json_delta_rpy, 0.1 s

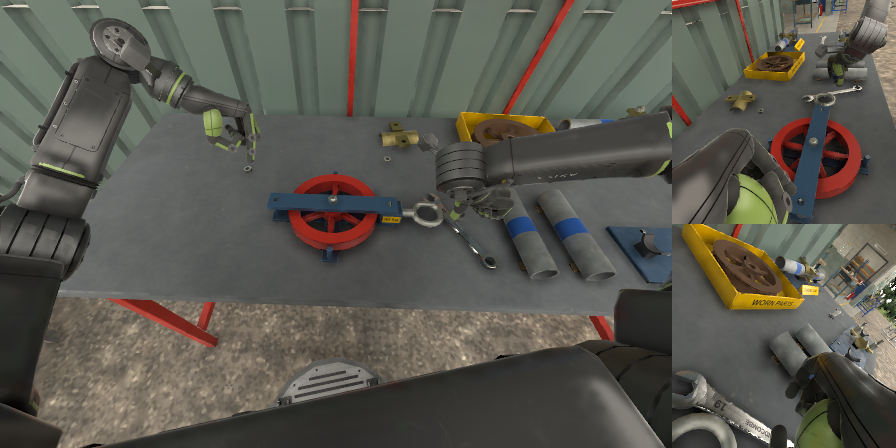R 381 -363 57, 2 -12 -99, 22 -97 12, 18, tips 17 24 106, 17 70 108, 6 44 74, -10 40 66, -22 39 59. L 509 83 175, -43 -19 -88, -38 92 -1, 0, tips 21 -44 80, 17 -48 124, 6 -44 75, -10 -40 66, -22 -39 60. Base. Head -10 53. Camera 96 -14 480, 59 -11 -80, -18 -98 0

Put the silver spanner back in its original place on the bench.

{"right": {"position": {"x": 0.0, "y": -0.1, "z": -2.9}}}
